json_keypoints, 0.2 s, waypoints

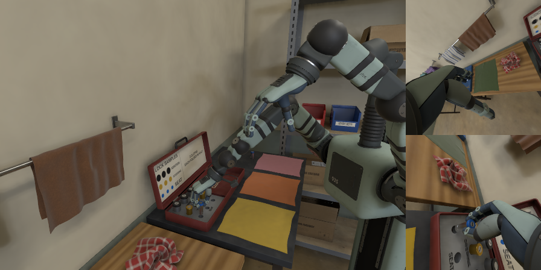R 629 -108 86, 8 -5 -100, 99 15 7, 11, tips 12 25 104, 20 48 105, 6 49 106, -8 36 47. L 520 213 472, 0 0 -100, -100 0 0, 81, tips 13 10 103, 18 -89 104, 3 -89 105, -11 -90 102. Base. Camera 734 672 616, -14 -94 -30, -99 16 -2
{"right": {"points": [619.7, -101.4, 205.7, 613.7, -110.1, 85.2, 644.2, -105.3, 87.3], "thumb": [12.1, 25.0, 104.1], "index": [20.1, 48.0, 105.5], "middle": [5.7, 49.1, 105.5], "ring": [-8.2, 35.8, 47.1]}, "left": {"points": [520.6, 213.0, 591.8, 470.0, 213.1, 471.9, 570.6, 213.2, 471.7], "thumb": [12.6, 10.3, 103.3], "index": [17.7, -89.0, 104.3], "middle": [3.4, -89.5, 105.3], "ring": [-10.5, -90.1, 102.1]}, "base": [0.0, 0.0, 0.000]}

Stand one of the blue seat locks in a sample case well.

{"right": {"points": [619.1, -101.0, 199.3, 618.5, -109.0, 79.2, 638.2, -105.9, 80.5], "thumb": [13.7, 35.4, 101.2], "index": [18.5, 42.1, 103.5], "middle": [4.5, 44.4, 103.6], "ring": [-8.1, 35.0, 47.8]}, "left": {"points": [520.2, 213.0, 591.7, 469.9, 213.0, 471.7, 570.5, 213.0, 471.6]}, "base": [-0.3, 0.0, 0.000]}
